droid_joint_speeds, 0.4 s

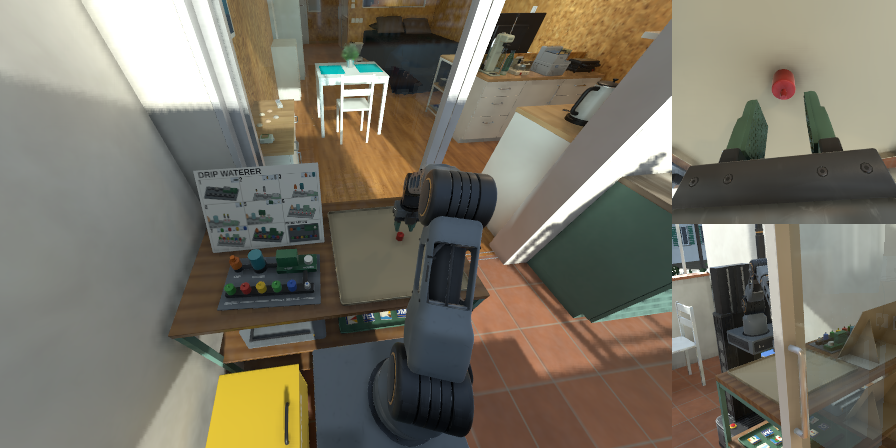R joints 18 40 88 0 52 -10, 549 -163 78, 0 0 -100, -15 -99 0, 40. Torso joints 486. Base. Head -7 47. Camera 19 157 693, 68 -8 -73, -12 -99 0

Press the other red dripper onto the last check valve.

[0.00, 0.05, 0.01, 0.00, -0.06, 0.00, 0.58, 0.000, 0.000, 0.000, 0.000, 0.00, 0.00]
